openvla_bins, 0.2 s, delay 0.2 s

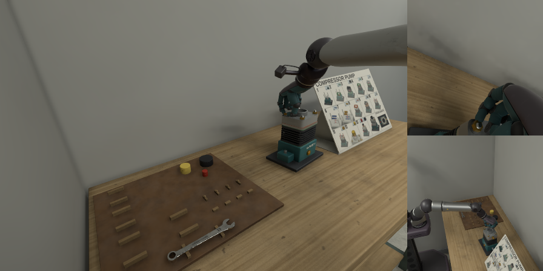R 298 -69 706, 9 91 40, -17 -38 91, 9, tips 18 31 106, 18 67 109, 6 43 74, -10 40 66, -22 39 59. Base. Camera 417, -9 -91 -40

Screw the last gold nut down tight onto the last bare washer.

121 129 128 128 128 128 19 128 128 128 129 127 127 128 128 128 128 128 128 128 128 128 128 128 128
